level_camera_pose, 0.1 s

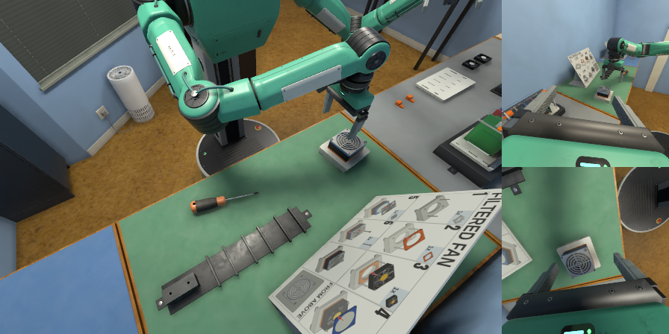R 235 484 481, 0 100 0, -42 0 91, 107. L 558 306 751, -43 18 -88, -85 23 47, 110. Base. Camera 630, -3 83 56, 100 4 0
R559621370500600500458500591107 L640576438457518412415523547110 B500500500

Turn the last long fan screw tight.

R559611370500600500457500590110 L639576438457518412415524547110
